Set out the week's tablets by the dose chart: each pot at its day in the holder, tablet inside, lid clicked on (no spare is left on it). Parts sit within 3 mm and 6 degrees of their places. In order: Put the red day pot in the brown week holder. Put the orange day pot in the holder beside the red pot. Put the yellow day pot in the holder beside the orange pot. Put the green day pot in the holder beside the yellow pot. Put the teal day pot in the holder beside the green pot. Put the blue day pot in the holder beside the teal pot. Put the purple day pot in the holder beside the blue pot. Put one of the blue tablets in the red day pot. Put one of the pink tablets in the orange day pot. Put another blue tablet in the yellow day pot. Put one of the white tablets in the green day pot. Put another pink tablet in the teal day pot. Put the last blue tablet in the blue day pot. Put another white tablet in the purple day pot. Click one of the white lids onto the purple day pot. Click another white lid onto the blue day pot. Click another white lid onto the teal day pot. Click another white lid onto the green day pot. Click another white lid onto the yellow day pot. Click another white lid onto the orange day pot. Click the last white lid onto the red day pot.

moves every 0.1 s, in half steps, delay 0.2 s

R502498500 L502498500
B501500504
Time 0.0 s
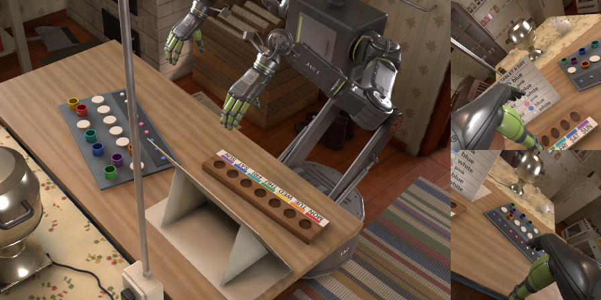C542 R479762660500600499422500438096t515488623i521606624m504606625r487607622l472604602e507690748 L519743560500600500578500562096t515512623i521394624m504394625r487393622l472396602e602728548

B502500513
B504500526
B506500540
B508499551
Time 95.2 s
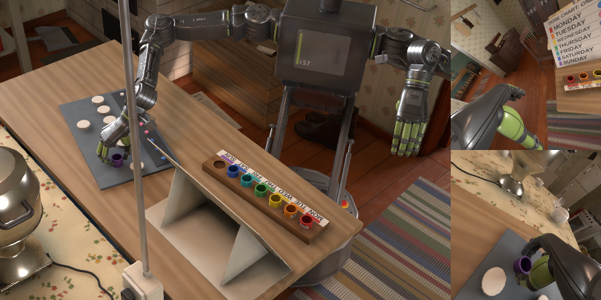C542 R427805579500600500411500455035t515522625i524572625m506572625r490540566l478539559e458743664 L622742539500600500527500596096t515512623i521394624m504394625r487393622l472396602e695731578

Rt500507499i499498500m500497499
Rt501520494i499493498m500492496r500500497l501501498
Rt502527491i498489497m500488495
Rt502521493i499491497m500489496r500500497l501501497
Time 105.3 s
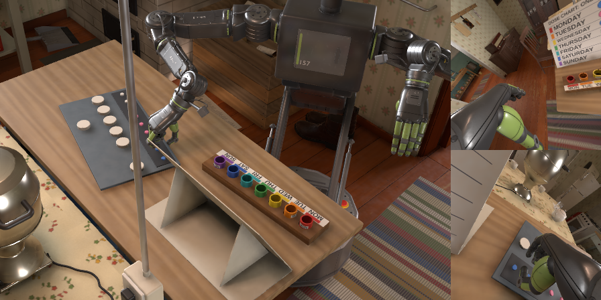C542 R462800586497600499411497454010t518530607i517565608m506543575r490541566l478539560e458743667 L622742539500600500527500596096t515512623i521394624m504394625r487393622l472396602e695731578

R503510497t500504498i500496498m500500499l500500499
Rt501511496i502491496m500500497r500500497l500500498
Rt500501500i500498500m500500501r500501500l500499500
Rt500498502i499503502r500500501l500500501
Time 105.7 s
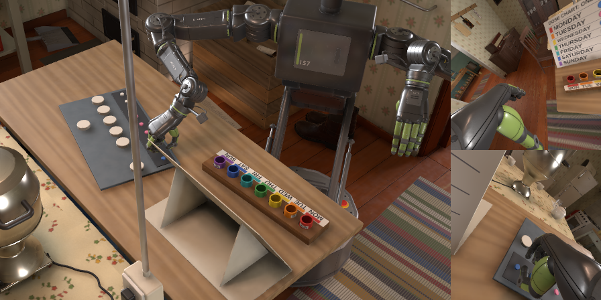C542 R462803585496600498411496456003t518534604i519559605m506543573r490540565l479539558e458744666 L622742539500600500527500596096t515512623i521394624m504394625r487393622l472396602e695731578

hold
hold
hold
hold
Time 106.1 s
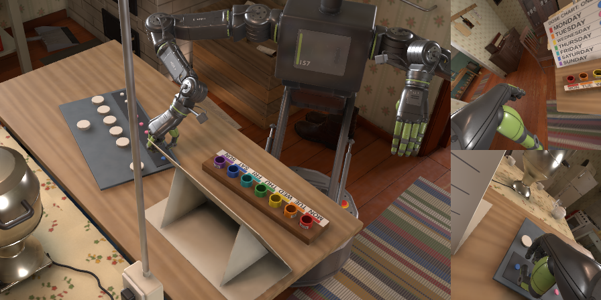C542 R462803585496600498411496456006t518532606i518562607m506544575r490540566l479539559e458744666 L622742539500600500527500596096t515512623i521394624m504394625r487393622l472396602e695731578

R500522498
R498544500e501502504
R498546500e499498504
R499536498e500504506
R500522498e500504508
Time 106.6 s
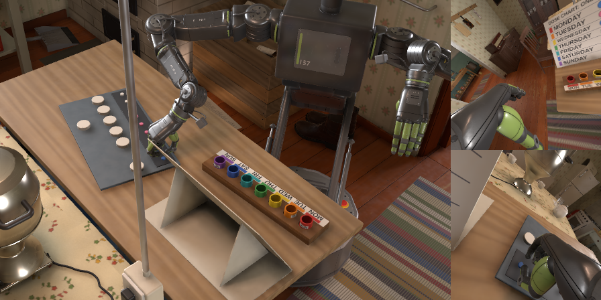C542 R461810586496600499411496456006t518532606i518562607m506544575r490540566l479539559e458744665 L622742539500600499527501596096t515512623i521394624m504394625r487393622l472396602e695731578

R502512500
hold
hold
Rt500499501
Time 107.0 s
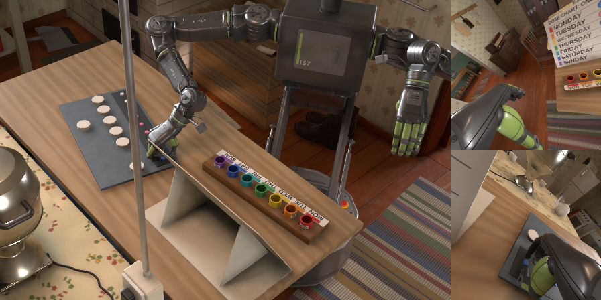C542 R461812586496600498411496456006t518532605i518562607m506544575r490540566l479539559e458745665 L622742539500600500527500596096t515512623i521394624m504394625r487393622l472396602e695731578

Ri500501501
R500504498t500499502
R502500499t500498502
R503494497
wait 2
R502498499t500501500
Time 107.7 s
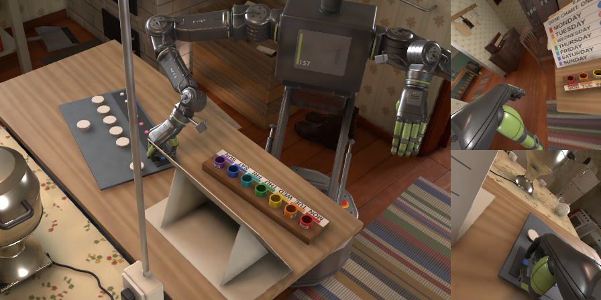C542 R461812586496600498410496456008t518531607i518563608m506544575r490540566l479539559e458745665 L621742539500600500527500596096t515512623i521394624m504394625r487393622l472396602e695731578

Rt500501499
Rt500506499i501495500
hold
Rt500504500i500494500
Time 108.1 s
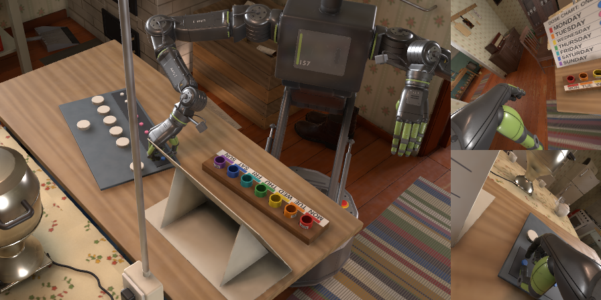C542 R462811586496600498411496456007t518531607i518562608m506544575r490540566l479539559e458745665 L622742539500600500527500596096t515512623i521394624m504394625r487393622l472396602e695731578

Ri500494500
Rt500498499i500498498m500500499
Rt501501498i501497497m500500497r500500497l500500498
hold
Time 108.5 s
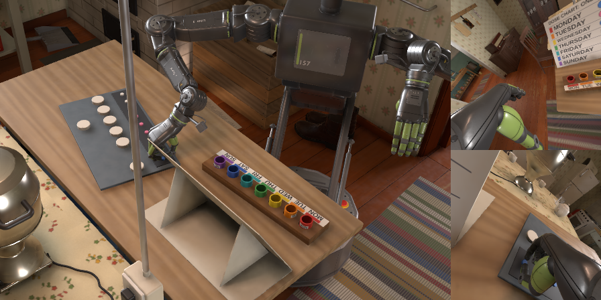C542 R462811586496600498411496456001t517535607i518557609m506544574r490540566l479539559e458745665 L622742539500600500527500596096t515512623i521394624m504394625r487393622l472396602e695731578

Rt500504498i500497499m500500497r500500497l501500497
Rt500502499i500498500m500500497r500500497
Rm500500497l500501498
Rt500502499r500501498
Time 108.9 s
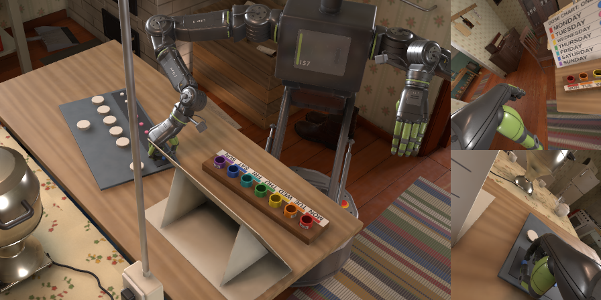C542 R462811586496600498411496456001t518534606i518557608m506544571r490540563l479539557e458745665 L622742539500600500527500596096t515512623i521394624m504394625r487393622l472396602e695731578

hold
R500494498
R500484498
R503470497
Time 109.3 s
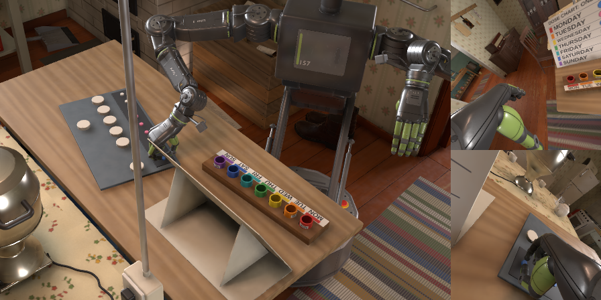C542 R462811586496600499411496456001t518534606i518557608m506544569r491541561l478540555e458745665 L622742539500600500527500596096t515512623i521394624m504394625r487393622l472396602e695731578

R507460496500498500500
R522450493500496500500
R544446490500492500500
R572460483500490500500
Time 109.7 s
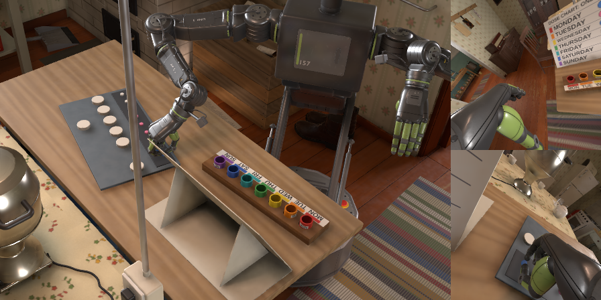C542 R463804586496600498411496455001t518534606i518557608m506544569r491541561l478540555e458743666 L622742539500600500527500596096t515512623i521394624m504394625r487393622l472396602e695731578

R595478476500488500500
R604492464502488499500
R601498451502488499500e515514417
R597500444500488500500e522514413
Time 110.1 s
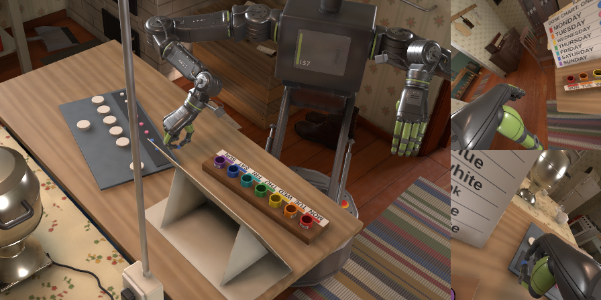C542 R479796582496600498415496448001t518534606i518557608m506544569r491541561l478540555e459745654 L622742539500600500527500596096t515512623i521394624m504394625r487393622l472396602e695731578

R592498439500488500500e528514414
R591500434500486500500e536514414
R589498432500486500500e544508414
R589498432500488500500
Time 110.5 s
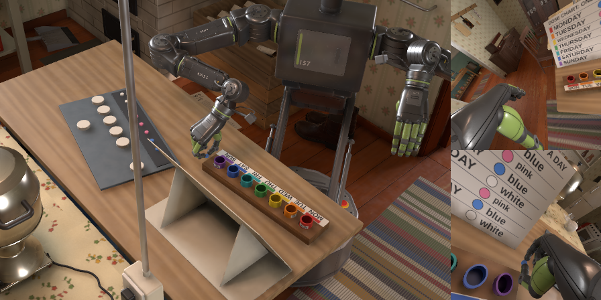C542 R500796570497600498420496440001t518534606i518557608m506544569r491541561l478540555e466749633 L622742539500600500527500596096t515512623i521394624m504394625r487393622l472396602e695731578

R588498429500488500500
R586498427500486500500i501497498
R585498426498486500500
R584500428498488500500e562498441
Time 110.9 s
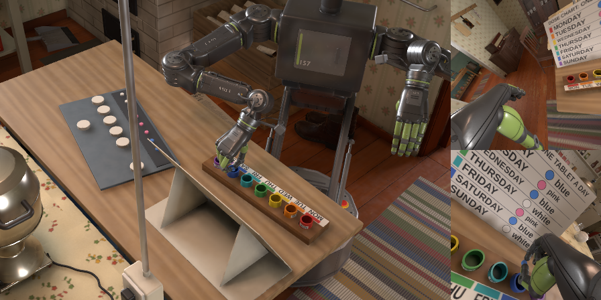C542 R520795555497600498426496432001t518534606i518557608m506544569r491541561l478540555e480751614 L622742539500600500527500596096t515512623i521394624m504394625r487393622l472396602e695731578

R585500426500488500500e566492444
R585498426500488500500t499503499m500500499e568492449
R586500427498488500500i500496499r499501499l500500499e571496456
R585500426498488500500i500496498m500500498e576494459
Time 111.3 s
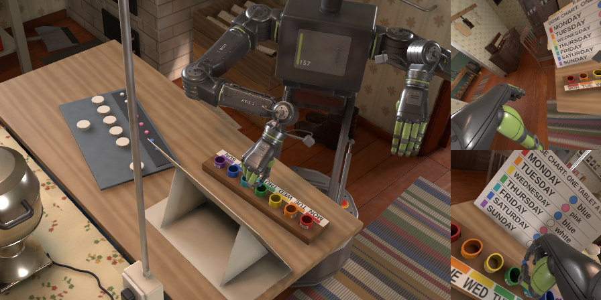C542 R538795539497600498433497426001t518534606i519557608m506544568r491541561l478540555e496750600 L622742539500600500527500596096t515512623i521394624m504394625r487393622l472396602e695731578

R582500428498488500500t501504498l500500498e577494466
R574500436498488500500r500501499e571494472
R561500447498492500500e561494480
R543500461
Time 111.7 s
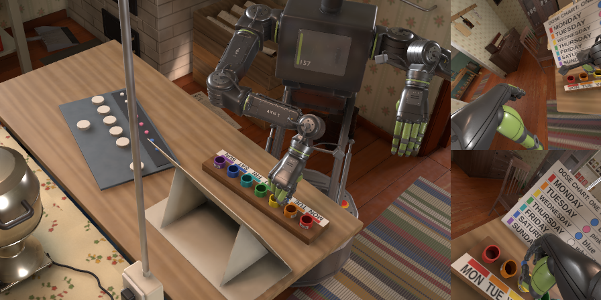C542 R556795524498600497440497420001t517534606i518556608m506544567r490542560l478540554e515748592 L622742539500600500527500596096t515512623i521394624m504394625r487393622l472396602e695731577

R527500474
R514500485t500503499
R504502493500500500500t500502499i501497499r500499500l501500501
R501502496t500503499m500500501r500499501
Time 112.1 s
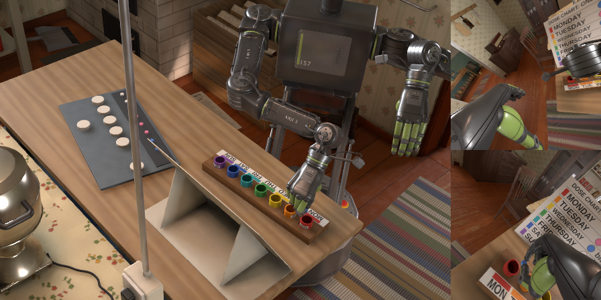C542 R565794517498600497442496419001t517534606i518556608m506544566r490542559l478540553e523748589 L622742539500600500527500596096t515512623i521394624m504394625r487393622l472396602e695731577

hold
Rl500500501
hold
hold
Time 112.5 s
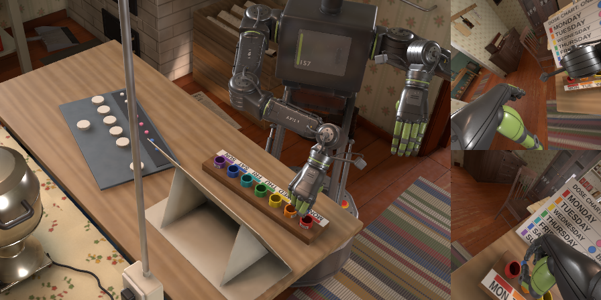C542 R565794517498600497442496419001t517534607i519556609m506544567r490541560l479540554e524748589 L622742539500600500527500596096t515512623i521394624m504394625r487393622l472396602e695731577

R499504496
hold
hold
hold
hold
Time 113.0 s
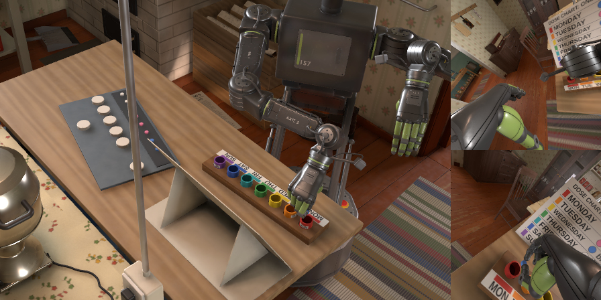C542 R564795517498600497442496419001t517534607i519556609m506544567r490541560l478540555e523748589 L622742539500600500527500596096t515512623i521394624m504394625r487393622l472396602e695731577

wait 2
R506518500
R508534502
R508538502
R506530500
R505520497
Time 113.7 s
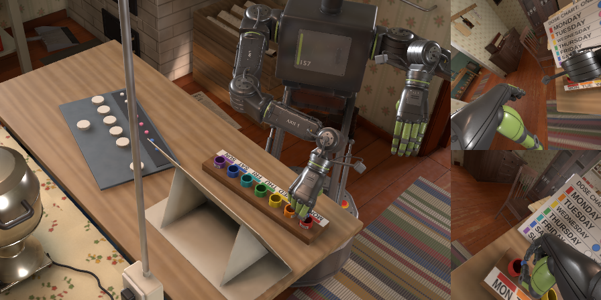C542 R565800517498600497442496419001t517534607i519556609m506544567r490541560l478540555e524751590 L622742539500600500527500596096t515512623i521394624m504394625r487393622l472396602e695731577

R503512497
hold
hold
hold
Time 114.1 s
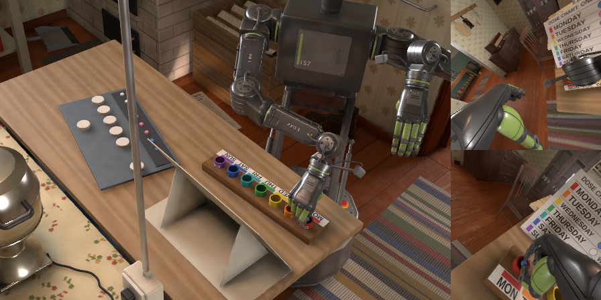C542 R566803517498600497442496419001t517534607i519556609m506544567r490541560l478540555e525752590 L622742539500600500527500596096t515512623i521394624m504394625r487393622l472396602e695731577

Rt501502499i500499499
Rt500501500i500499500
Rt500498500i500502500
Rt500495500i500505500
Ri500507500m500500501r500500501
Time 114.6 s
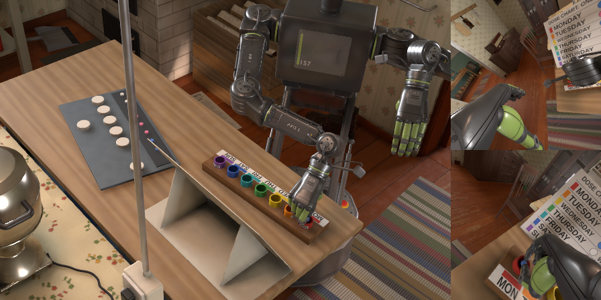C542 R566803517498600497442496419002t517534607i519556609m506544567r490541560l478540555e525752590 L622742539500600500527500596096t515512623i521394624m504394625r487393622l472396602e695731577

Rt500499500i499505500m500500504r500500502l500500502
Rm500500505r500500503
Rm500500505l500500502
R500496498r500500502l500500502
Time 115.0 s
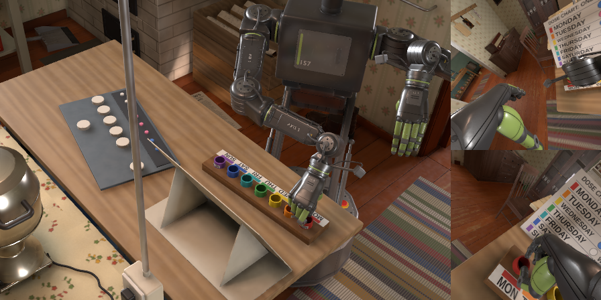C542 R566802517498600497442496419008t517531607i518563609m506544571r490541562l478540556e525752590 L622742539500600500527500596096t515512623i521394624m504394625r487393622l472396602e695731577

R500488498i500499499r500500502
R498476500m500500501
R495466503l501500501
R480468514500502500500r500499501e460478504
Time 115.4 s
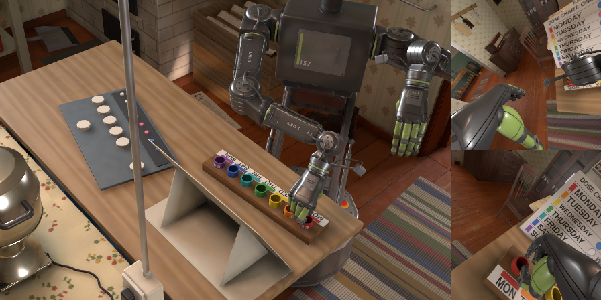C542 R566800518498600497442496419007t517531607i518563608m506543574r490541564l478540558e524751590 L622742539500600500527500596096t515512623i521394624m504394625r487393622l472396602e695731577

R457480530500504500500
R436492548500508500500r500499501l500499501
R425496561502510500500
R417500568502510500500
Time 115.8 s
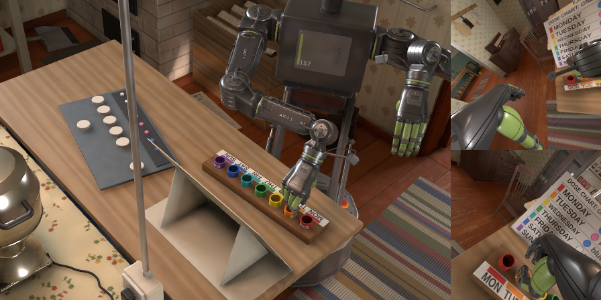C542 R557794525498600496439496421007t517531607i518562608m506543574r490540566l479540559e512749592 L622742539500600500527500596096t515512623i521394624m504394625r487393622l472396602e695731577

R414502569502510500500e403502550
R414504569502510500500e408498555
R416502570502510500500e412502562
R416502570502510500500e417500568
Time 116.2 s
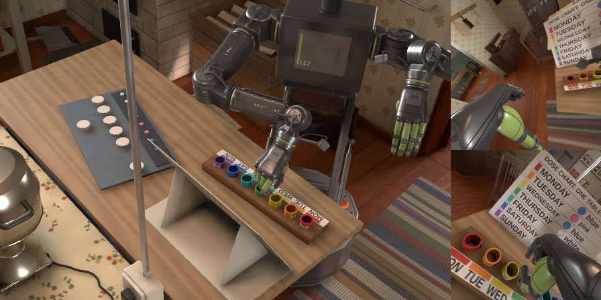C542 R538794540497600496434495425007t517531607i518562608m506543574r490540566l478539559e493750602 L622742539500600500527500596096t515512623i521394624m504394625r487393622l472396602e695731578

R414502569502510500500e419500576
R414502569502510500500e424496582
R415502567502510500500e428492589
R415502567502510500500e435490595
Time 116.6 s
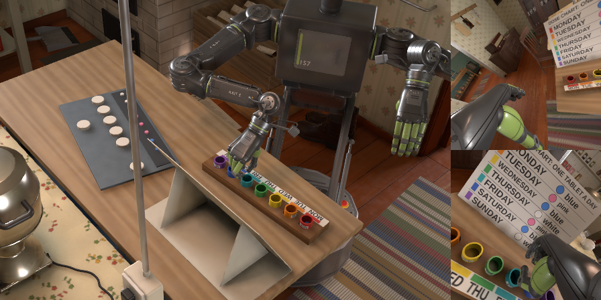C542 R519794556497600496428496430007t517531607i518562608m506543574r490540566l478539559e476750617 L622742539500600500527500596096t515512623i521394624m504394625r487393622l472396602e695731578

R417502568502510500500e439488602
R416502570502510500500e445482610
R416500570502510500500
R416500570502512500500
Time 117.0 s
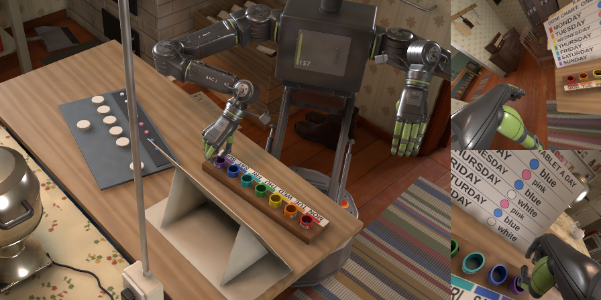C542 R500794572497600497423496436007t517531607i518562608m506543574r490540566l478539559e464747638 L622742539500600500527500596096t515512623i521394624m504394625r487393622l472396602e695731578

R417500568502512500500
R415500567500510500500
R415500567500510500500
R415500567500510500500
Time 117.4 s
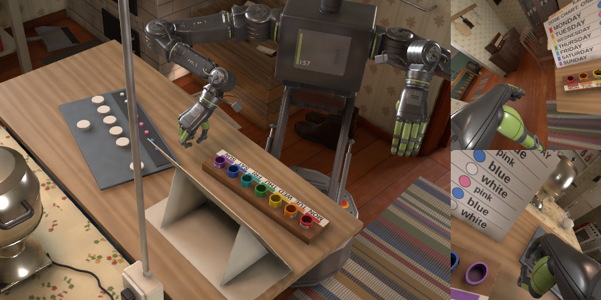C542 R481794588497600497418496443007t517531607i518562608m506543574r490540566l478539559e458742663 L622742539500600500527500596096t515512623i521394624m504394625r487393622l472396602e695731578

R417502568502510500500
R417500568502510500500
R417500568500510500500
R422504563500510500500e532468595
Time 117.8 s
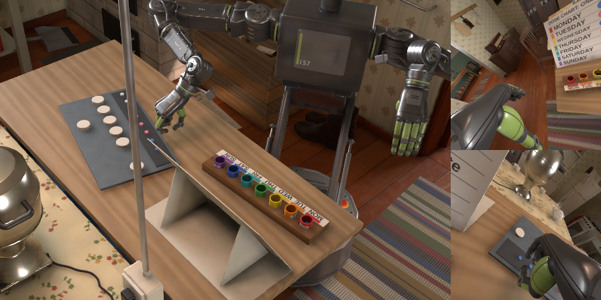C542 R463794603497600498414496449007t517531607i518562608m506543574r490540566l478539559e460735687 L622742539500600500527500596096t515512623i521394624m504394625r487393622l472396602e695731578

R432510555500508500500e531478574
R449522539500506500500
R469534523
R485536511
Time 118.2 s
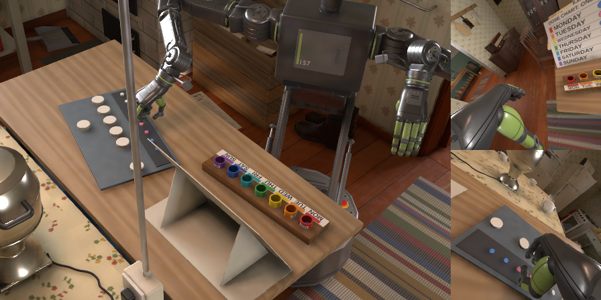C542 R448797616497600498411496454007t517531607i518562608m506543574r490540566l478539559e465730701 L622742539500600499527501596096t515512623i521394624m504394625r487393622l472396602e695731578

R496528501
R502516499
R503506497
hold
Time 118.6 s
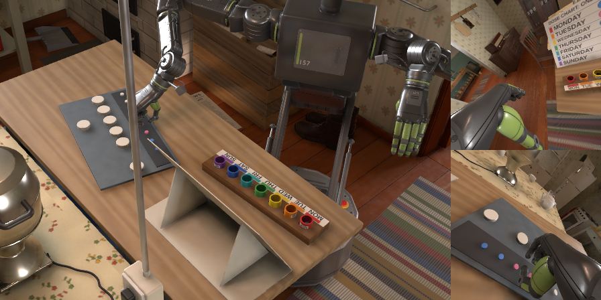C542 R445803617497600498411496454007t517531607i518562608m506543574r490540566l478539559e465730701 L622742539500600500527500596096t515512623i521394624m504394625r487393622l472396602e695731578

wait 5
R502498499
hold
hold
hold
hold
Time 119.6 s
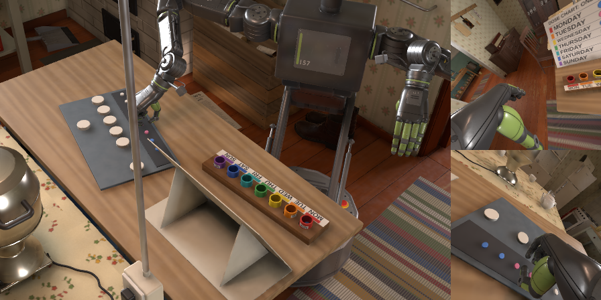C542 R446803617497600498411496454007t517531607i518562608m506543574r490540566l478539559e465730701 L622742539500600500527500596096t515512623i521394624m504394625r487393622l472396602e695731578

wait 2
R501520496
R501540496
R501544496
R499534496
R500522498
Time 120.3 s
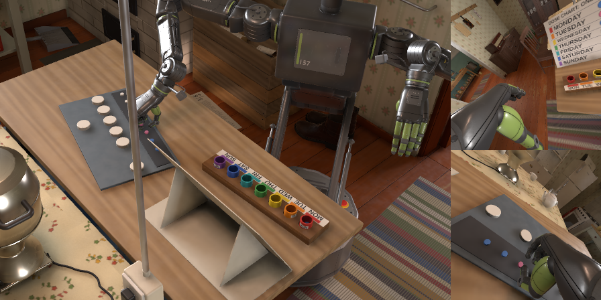C542 R445810617497600498411496454007t517531607i518562608m506543574r490540566l478539559e464731698 L622742539500600500527500596096t515512623i521394624m504394625r487393622l472396602e695731578

R502510499
R502504499
hold
hold
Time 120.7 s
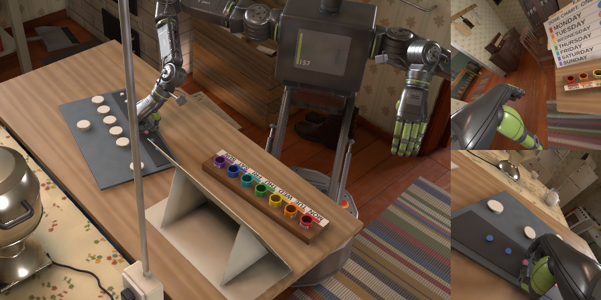C542 R445812617497600498411496454006t517532606i518562608m506543574r490540566l478539559e464732697 L622742539500600500527501596096t515512623i521394624m504394625r487393622l472396602e695731578

R500498498
R501494496
R501494496
hold
R502498499
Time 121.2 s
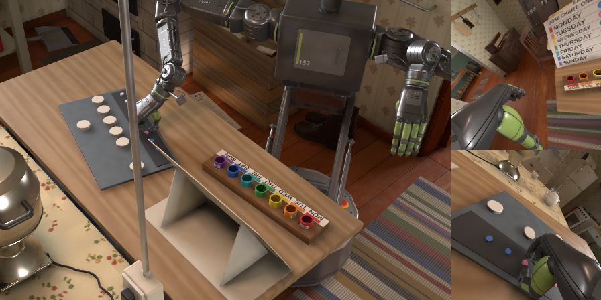C542 R445812617497600498411496454007t517531607i518562608m506543574r490540566l478539559e464732697 L621742539500600500527500596096t515512623i521394624m504394625r487393622l472396602e695731578

hold
Rt500505500i500495500
hold
Ri500495500
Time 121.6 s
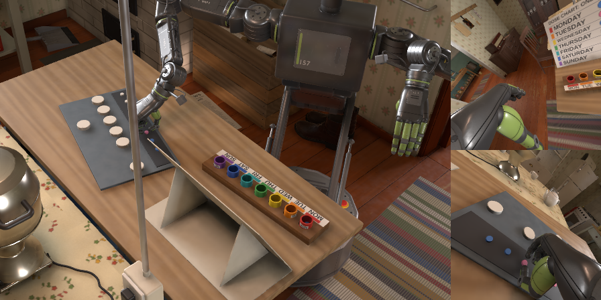C542 R446812617497600498411496454005t517532607i518561608m506543574r490540566l478539559e464731698 L622742539500600500527500596096t515512623i521394624m504394625r487393622l472396602e695731578

Ri500495500
Rt500499499i500498499
Rt501501498i501497498m500500497r500500497l501500497
hold
Rt501504499i501497499m500500497r500500497
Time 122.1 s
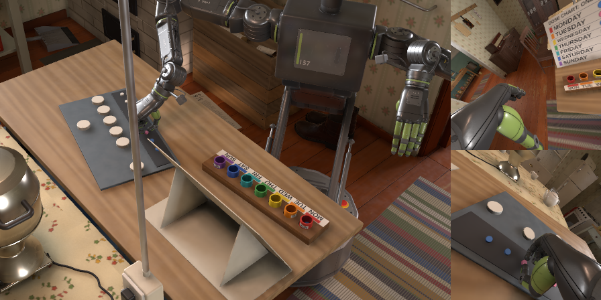C542 R445811617497600498411496454001t517534606i519557608m506543573r490540565l479539559e464731698 L622742539500600500527500596096t515512623i521394624m504394625r487393622l472396602e695731578

Rt500504499i500497499m500500497r500500497l500500498
Rm500500497l500500498
Rm500500497r500501497l500501498
R501500496m500500497l500501498
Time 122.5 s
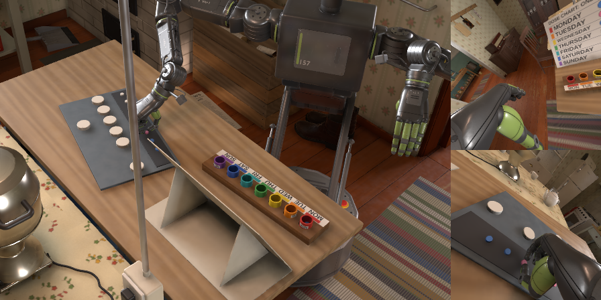C542 R446811617497600498411496454001t517535606i518557608m507544569r490540561l479539555e464731698 L622742539500600500527500596096t515512623i521394624m504394625r487393622l472396602e695731578

R500492498
R500484498
R503470497m500501499r500501499l500501499
R506458493
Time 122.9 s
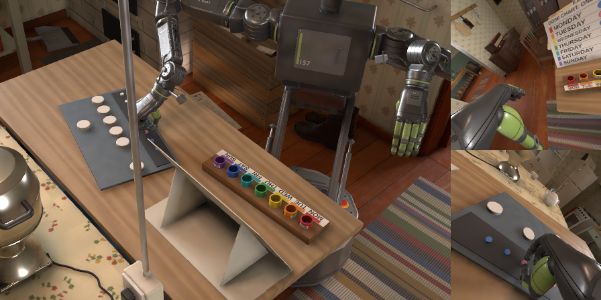C542 R445810617497600498411496454001t517535606i518557608m507544566r490541559l479540554e464731698 L622742539500600500527500596096t515512623i521394624m504394625r487393622l472396602e695731578

R521450483502498500500
R539448469502496500500
R561460447500494500500
R579478433500492500500
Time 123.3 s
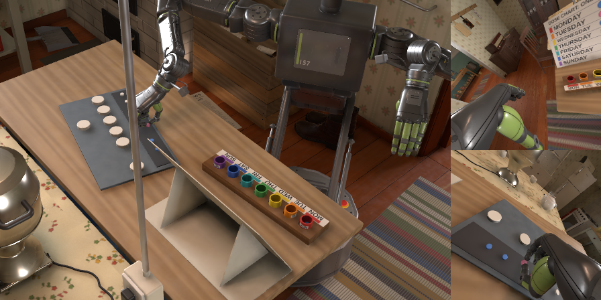C542 R450799614496600498412496453001t517535606i518557608m507544565r490542559l478541553e464731698 L622742539500600500527501596096t515512623i521394624m504394625r487393622l472396602e695731578

R586490427500492500500
R587496425500494500500
R589498425500494500500
R590498428502492500500
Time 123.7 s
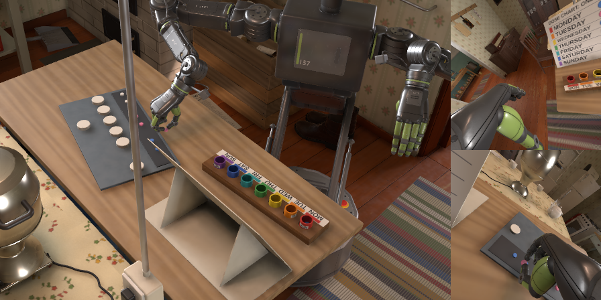C542 R468796599497600498414496448001t517535606i518557608m507544565r490542559l478541553e459738680 L622742539500600500527500596096t515512623i521394624m504394625r487393622l472396602e695731578

R588498427500492500500e502522393
R589500425500492500500
R588498427500492500500
R588500427500494500500
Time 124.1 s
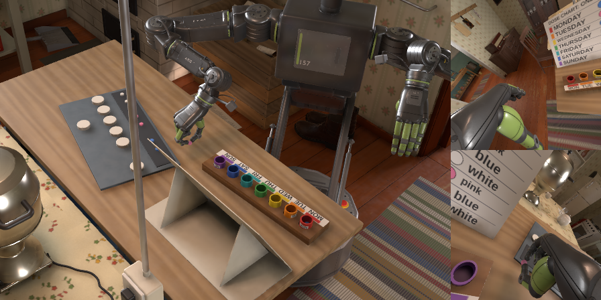C542 R487796583496600498418496444001t517535606i518557608m507544565r490542559l478541553e459744654 L622742539500600500527500596096t515512623i521394624m504394625r487393622l472396602e695731578

R588498427500494500500
R588498427500492500500e545512404
R588498427500492500500e549508411
R588500427500492500500e556504415
